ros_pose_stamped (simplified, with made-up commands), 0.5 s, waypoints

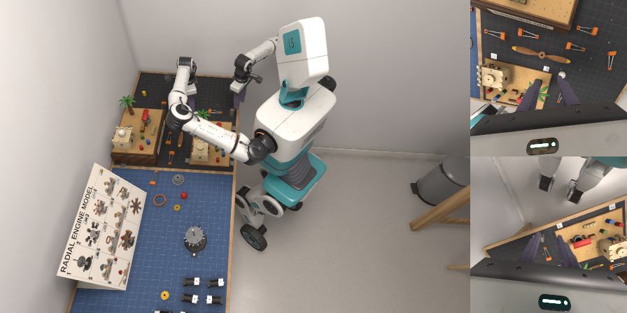R 355 -24 152, 1 1 -100, -20 98 1, 43. L 516 157 152, 0 0 -100, 89 -46 0, 46. Base. Camera -298 782 1314, 33 -41 -85, -73 -68 4
right_pose: {position: {x: 0.3553, y: -0.0239, z: 0.1519}, orientation: {x: -0.099, y: 0.995, z: 0.004, w: 0.005}}
right_gripper: {position: 0.0433}
left_pose: {position: {x: 0.5163, y: 0.1568, z: 0.1524}, orientation: {x: -0.855, y: -0.519, z: 0.002, w: 0.001}}
left_gripper: {position: 0.0461}
base: {forward: 0.0000, left: 0.0000, turn_left: 0.000}

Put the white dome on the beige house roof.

right_pose: {position: {x: 0.3479, y: -0.1308, z: 0.2153}, orientation: {x: 0.095, y: 0.995, z: 0.000, w: 0.003}}
left_pose: {position: {x: 0.5496, y: 0.1040, z: 0.1046}, orientation: {x: -0.885, y: -0.465, z: -0.001, w: -0.002}}
